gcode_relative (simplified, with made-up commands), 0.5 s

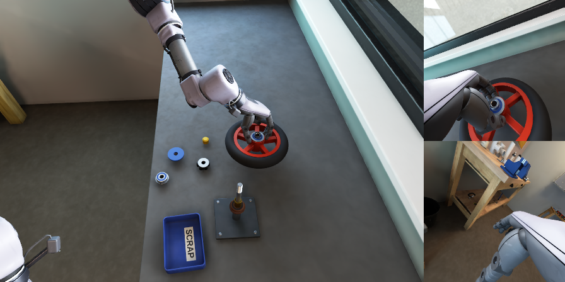R 618 68 81, 0 0 -100, 100 0 0, 96, tips 15 -12 123, 26 105 124, 5 106 125, -16 106 122, -40 102 103. L 318 653 85, 26 -1 -97, 0 -100 1, 38, tips 16 -20 124, 23 -73 125, 5 -73 126, -12 -43 56, -28 -40 51. Base. Camera 789 349 735, -60 20 -77, 34 94 -1

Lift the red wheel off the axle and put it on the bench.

T2 G91 G1 X0.1 Y-0.7 Z-35.3 A0.0 B0.0 C0.0 S26.8
T2 M100 (thumb) -5.3 46.8 20.2
T2 M100 (index) 2.0 -26.2 8.1
T2 M100 (middle) 0.0 -25.7 11.2
